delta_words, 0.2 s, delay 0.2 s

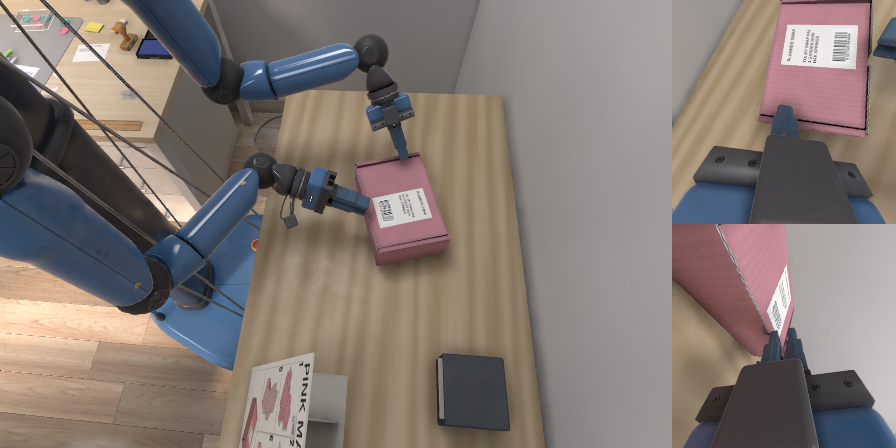R 16 750 421, 93 27 -25, 29 -96 6, 12. L 114 754 558, 33 73 -60, -94 27 -19, 0. Base. Camera 1591, -5 89 45, 100 5 0

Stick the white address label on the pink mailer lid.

R right 60 up 17 away 6 tipaway 3 ccw 10 tipleft 12 close 3 L down 14 away 1 tipaway 1 tipleft 1 open 1 B500500500
